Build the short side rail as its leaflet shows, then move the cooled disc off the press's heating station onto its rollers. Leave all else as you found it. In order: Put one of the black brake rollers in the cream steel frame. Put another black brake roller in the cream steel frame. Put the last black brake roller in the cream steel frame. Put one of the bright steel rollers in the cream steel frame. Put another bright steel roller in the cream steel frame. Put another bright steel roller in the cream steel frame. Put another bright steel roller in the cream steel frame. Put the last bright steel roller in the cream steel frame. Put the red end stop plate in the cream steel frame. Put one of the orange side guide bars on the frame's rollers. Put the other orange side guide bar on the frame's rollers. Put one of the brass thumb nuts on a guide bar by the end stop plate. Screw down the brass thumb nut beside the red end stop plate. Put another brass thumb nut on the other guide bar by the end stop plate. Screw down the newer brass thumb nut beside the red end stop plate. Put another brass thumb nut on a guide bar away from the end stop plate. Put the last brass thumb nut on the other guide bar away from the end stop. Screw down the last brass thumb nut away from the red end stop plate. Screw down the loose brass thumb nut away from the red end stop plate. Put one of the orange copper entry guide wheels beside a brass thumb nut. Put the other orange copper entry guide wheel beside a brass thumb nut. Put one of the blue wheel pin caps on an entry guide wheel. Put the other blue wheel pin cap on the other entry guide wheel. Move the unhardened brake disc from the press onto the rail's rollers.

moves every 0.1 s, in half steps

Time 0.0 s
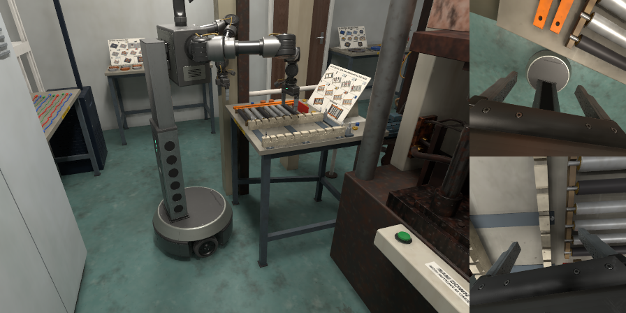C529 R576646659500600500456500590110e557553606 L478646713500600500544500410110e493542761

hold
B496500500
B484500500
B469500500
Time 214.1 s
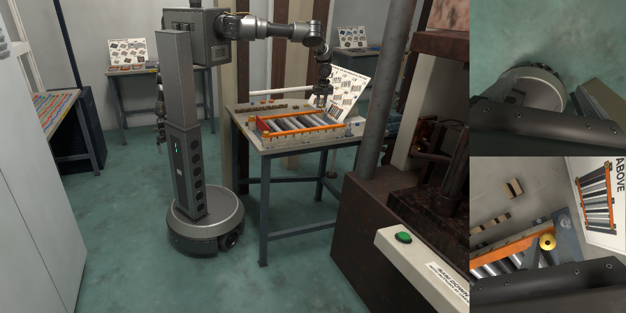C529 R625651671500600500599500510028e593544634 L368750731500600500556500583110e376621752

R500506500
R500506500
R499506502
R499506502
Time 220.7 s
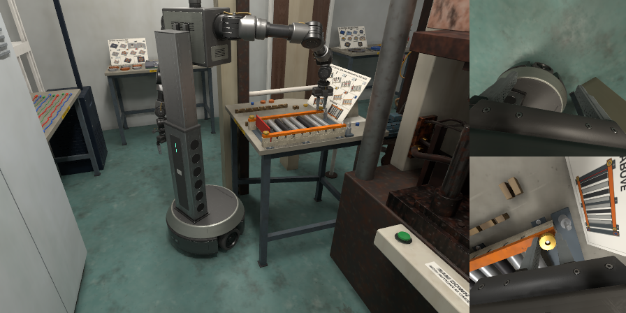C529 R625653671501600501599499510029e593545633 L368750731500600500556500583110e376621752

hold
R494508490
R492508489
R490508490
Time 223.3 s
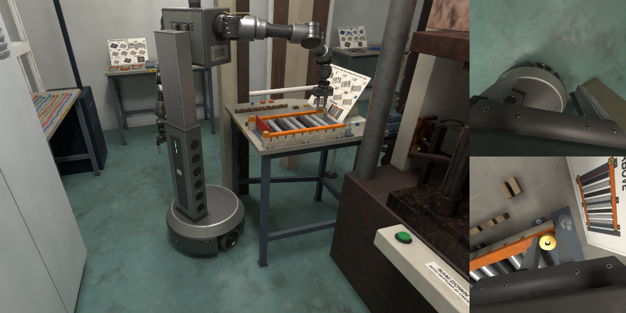C529 R625653671499600499600501510029e593546636 L368750731500600500557500582110e376621752

R503506506
R503506504503498499500
R499506502
R497506501
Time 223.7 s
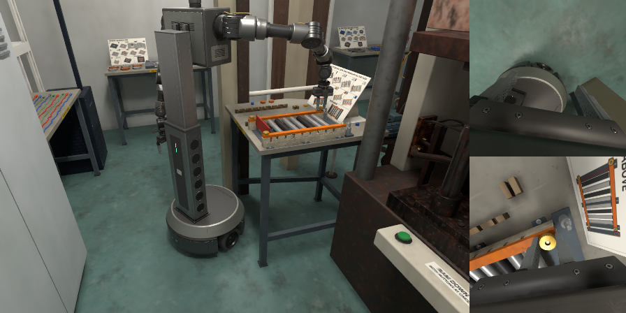C529 R625653671500600500599500510029e593545635 L368750731500600500556500583110e376621752

R498506499
R497506498
hold
R499506497500500500500
R498506499
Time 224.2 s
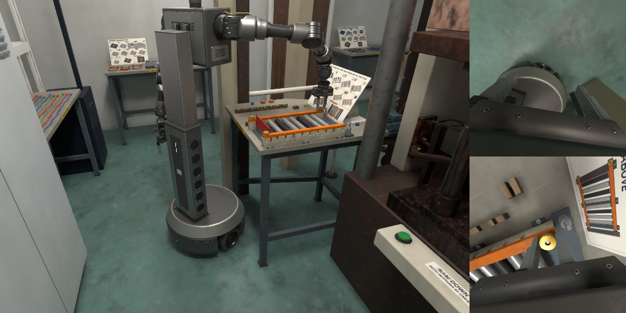C529 R625653671500600500599500510028e593545634 L368750731500600500556500583110e376621752

R500508500
R501508498
R504508497
R506506497
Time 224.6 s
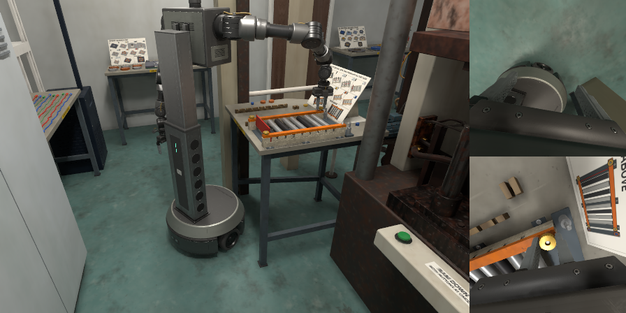C529 R625653671500600500599500510028e593546634 L368750731500600500556500583110e376621752

hold
R510508494
R513508493
R516508493
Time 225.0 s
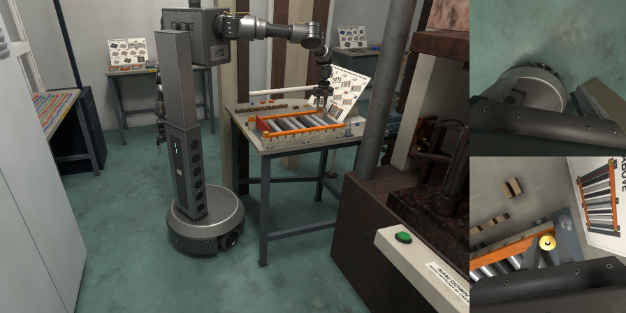C529 R625653671499600501599501511029e593546634 L368750731500600500556500583110e376621752

hold
R513508493
R508508493499502497500
R505508496
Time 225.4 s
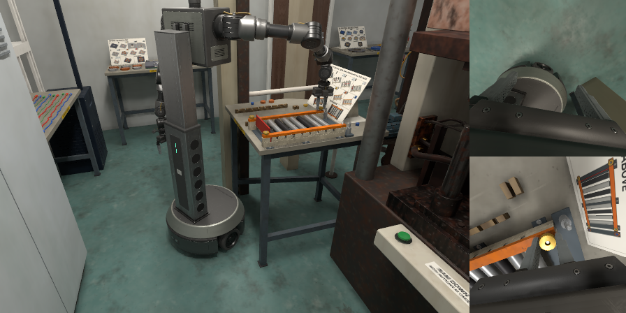C529 R625653671499600501599501510029e593546634 L368750731500600500556500583110e376621752

R500508496
R497508496
R497508498
R495508497
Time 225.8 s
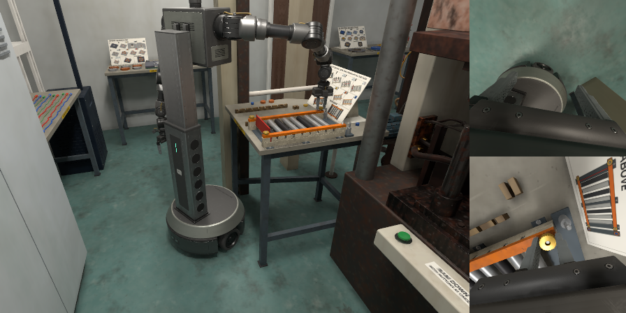C529 R625653671500600501600500510029e593545633 L368750731500600500556500583110e376621752

hold
R497506498
hold
R496508495
R497508494
hold
R496506491
R497508489
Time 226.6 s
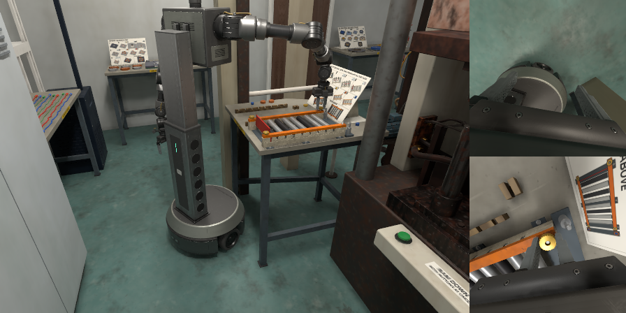C529 R625653671501600501600499510029e593545633 L368750731500600500556500583110e376621752

R496508486
R495508484
R495508481
R494508478
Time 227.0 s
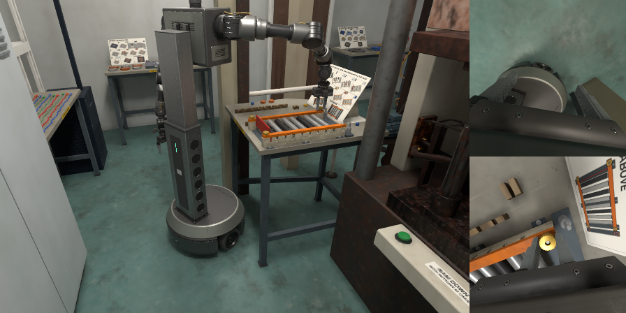C529 R625653671501600502599499510029e593545632 L368750731500600500556500583110e376621752

hold
R495508481
R497508485
R498510487
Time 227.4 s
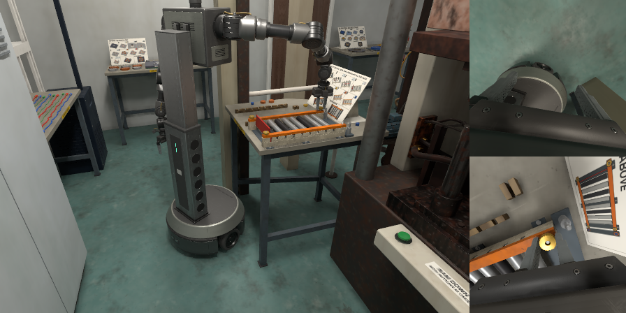C529 R625653671501600502599499510029e593545632 L368750731500600500556500583110e376621752

R500510491
R500510496
R502510497
R501508498
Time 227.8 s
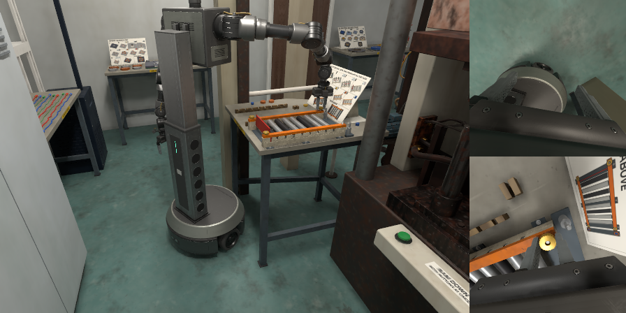C529 R625653671500600501600499510029e593546633 L368750731500600500557500582110e376621752

R501508498497498501500
R502508501
hold
R500508500
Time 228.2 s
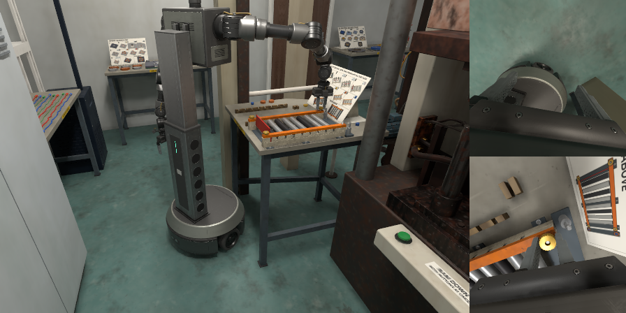C529 R625653671500600500599500510029e593546634 L368750731500600500557500582110e376621752

hold
R497508501
hold
R496506500
R494506499
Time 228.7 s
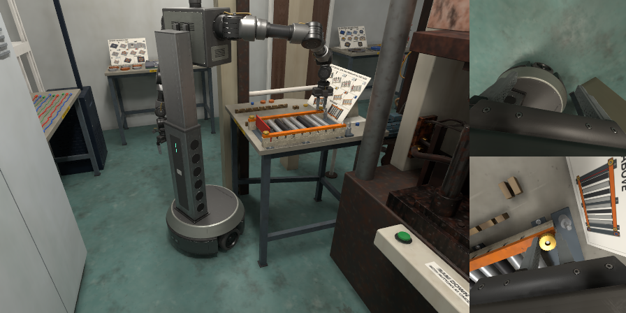C529 R625653671501600500599499510028e593546634 L368750731500600500556500583110e376621752

R490506501
R488506500
R484506500
hold
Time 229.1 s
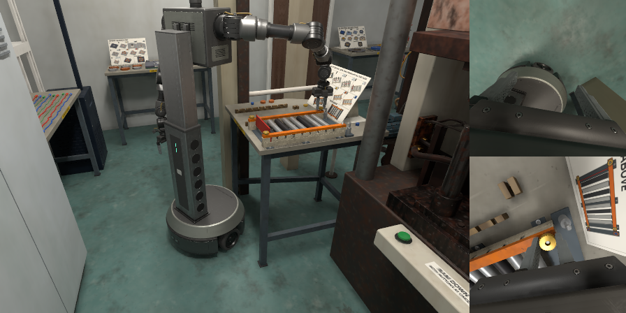C529 R625653671501600500599499510029e593545633 L368750731500600500556500583110e376621752

R487506499
R489506499
R495506497501500503500
R499506497
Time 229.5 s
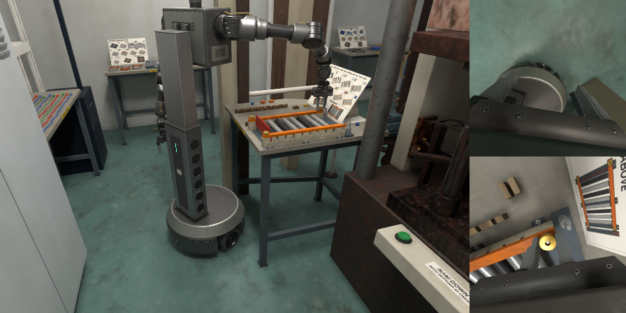C529 R625653671501600500599499510029e593545633 L368750731500600500556500583110e376621752

R502506497
R504506497
R505508498
hold
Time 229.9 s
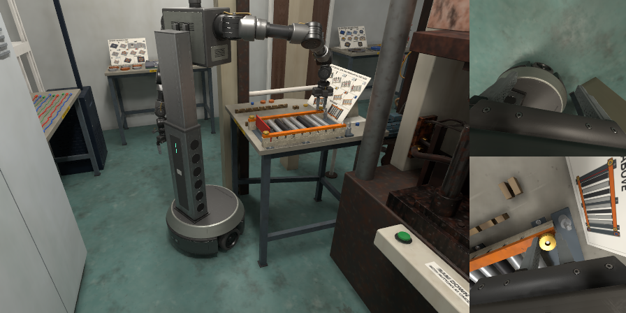C529 R625653671500600501599500510029e593546634 L368750731500600500556500583110e376621752

R504508497
hold
hold
R503506499
R500506500
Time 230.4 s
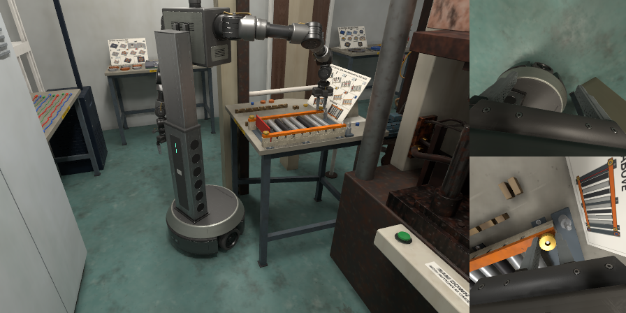C529 R625653671500600501599500510029e593546634 L368750731500600500556500583110e376621752

R499508502
hold
R497506505
R496506507
R494506510
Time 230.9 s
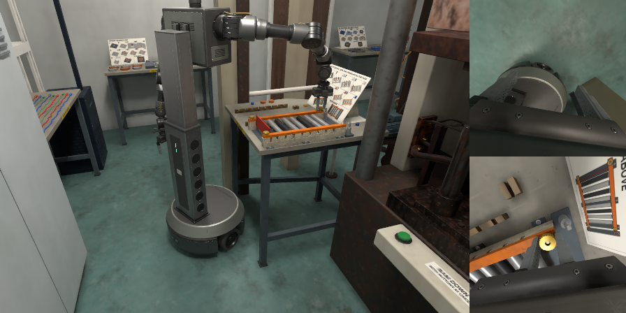C529 R625653671501600500600499510029e593546634 L368750731500600500556500583110e376621752

hold
R493506512
hold
hold
R493506512501548503500
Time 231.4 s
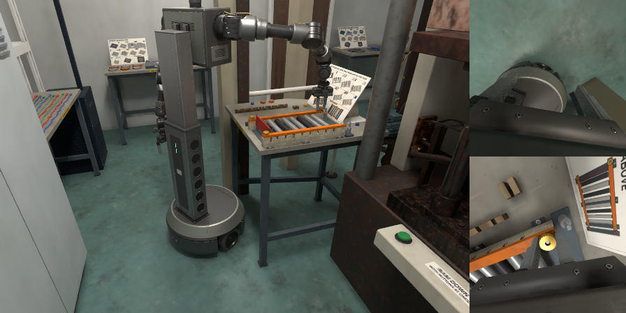C529 R625653671501600500600499510029e593546634 L368750731500600500557500583110e376621752

R493506512502596501500
R493506512504620502500
R493506512503622502500
R493506512503624502500
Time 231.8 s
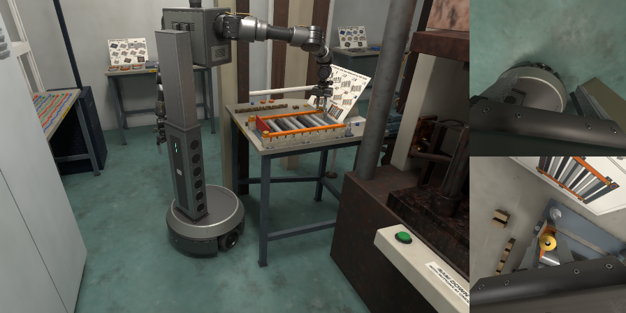C529 R625653671501600499579499438029e592550632 L368750731500600500556500583110e376621752

R493506512503622502500
R493506512503622502500
R493506512503624502500
R493506512504622500500e499518497
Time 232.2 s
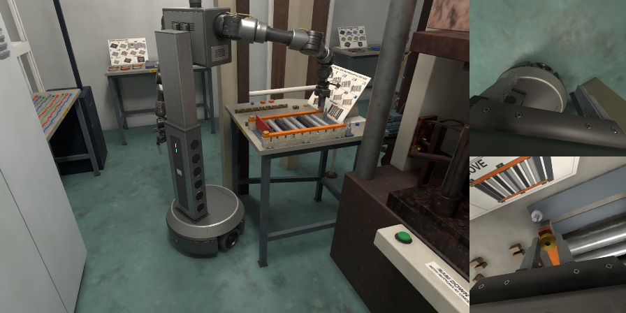C529 R625653671501600499503499400029e592554631 L368750731500600500556500583110e376621752

R493506512504622500500
R493506512503622502500
R495506513503624502500
R495506513503620502500
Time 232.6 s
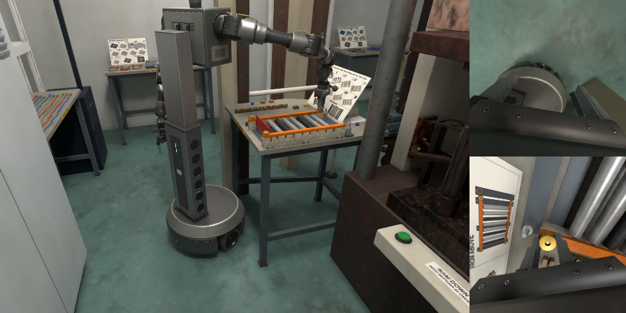C529 R625653671501600499425500434029e591557629 L368750731500600500556500583110e376621752

R495506513503622502500
R495506513502622501500
R495504513502622501500
R495504513503622502500
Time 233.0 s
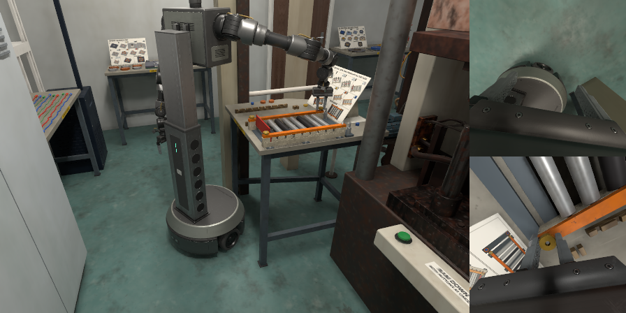C529 R625654671501600499401501516029e590562629 L368750731500600500556500583110e376621752

R495504513504622500500
R495504513503622499500e496514503
R493504512502614501500e496508503
R493504512503572502500e499504502
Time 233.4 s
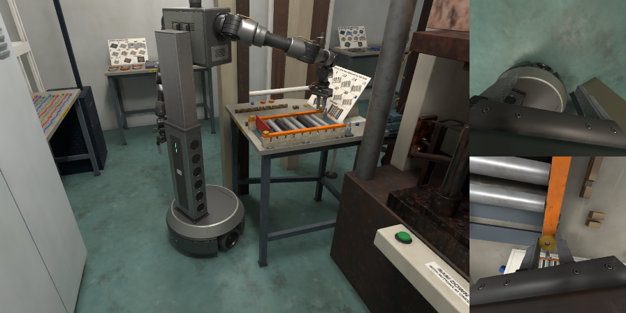C529 R625654671501600499447501585029e589564629 L368750731500600500556500583110e376621752

R493504512503528502500
hold
hold
R494506515502452501510
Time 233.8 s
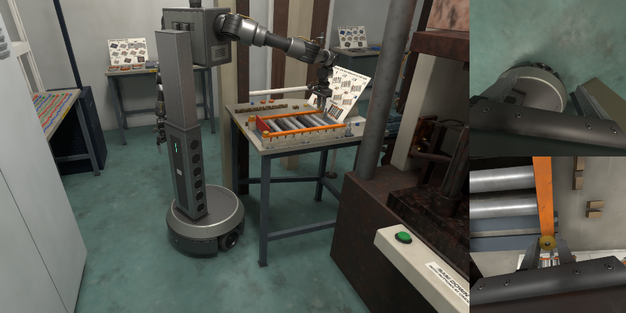C529 R625654671501600499458501591029e589564628 L368750731500600500556500583110e376621752

R494508515502402501506
R494508515503378502500
R495508513502376501500
R498504508502376501500
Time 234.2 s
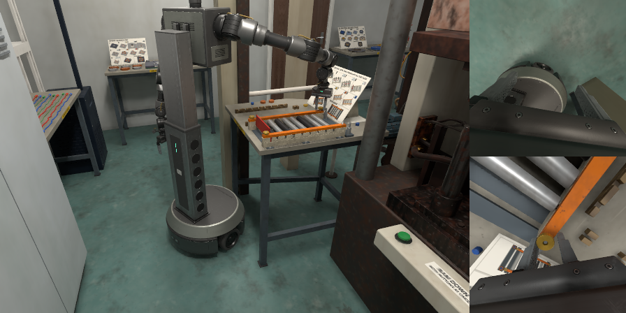C529 R625654672501600500407501537035e590562629 L368750731500600500556500583110e376621752

R497502505500376500500
R497500501500376500500e508478507
R498498499500376500500
R499498497500378500500
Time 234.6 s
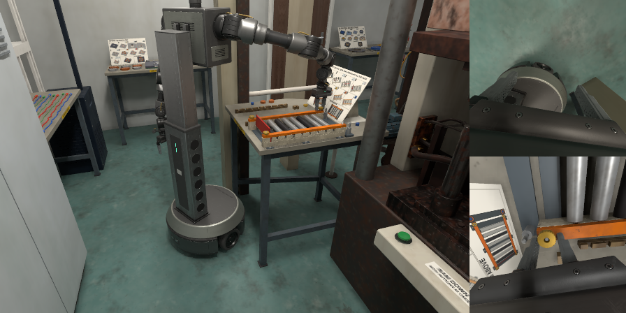C529 R625655673500600500413500451035e591558630 L368750731500600500556500583110e376621752

R501500498500378500500
R501500498500380500500
R503500502501378498500
R504500505501376498500
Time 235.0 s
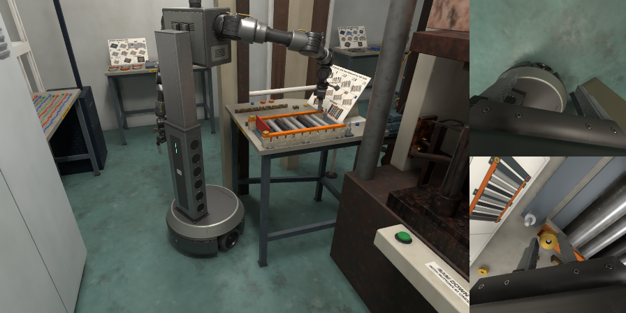C529 R624655672500600500481500402036e591555631 L368750731500600500556500583110e376621752

R503500506501378498500e507478513
R502500508501378498500
R501500510501376498500
R501498510502376501500
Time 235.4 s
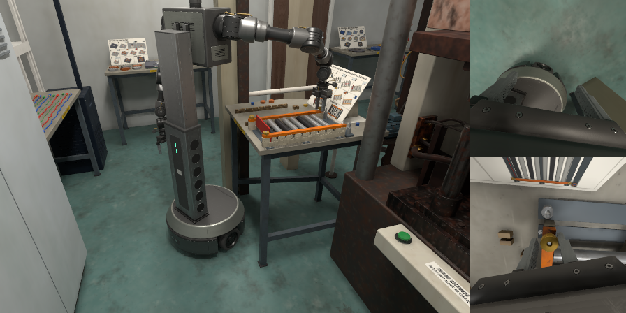C529 R625655671500600500563499422036e592551633 L368750731500600500557500582110e376621752

R500498509502378501500
R498498508502378501500
R496498507501392498487
R497498505501474498500
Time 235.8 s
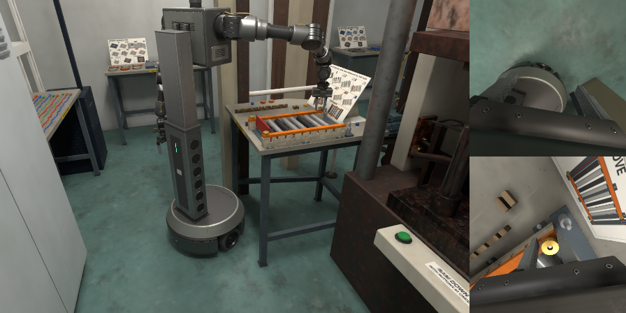C529 R625655673500600500600500495035e593547635 L368750731500600500556500583110e376621752

R499500502500562500500
R493500501501608503500
R490500501502622501500
R487500502501624503492
